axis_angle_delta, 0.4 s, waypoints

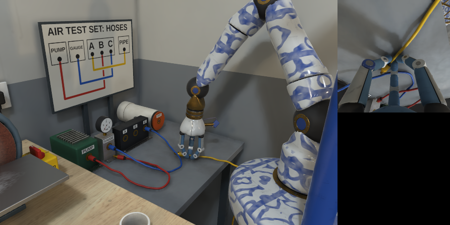R 434 103 16, 5 5 -100, -75 66 0, 8, tips 0 -14 148, 12 7 147, -7 6 149. Base. Camera -264 607 506, 80 -48 -36, -51 -86 1

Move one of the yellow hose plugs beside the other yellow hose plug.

position: 0.0 0.0 -0.4; rotation: -0.08 0.86 -0.50 0.2; gripper: 4.6; thumb: 0.0 3.8 -2.9; index: -4.1 -2.4 -4.1; middle: 4.1 -2.5 -4.8
base: 0.0 0.0 0.0
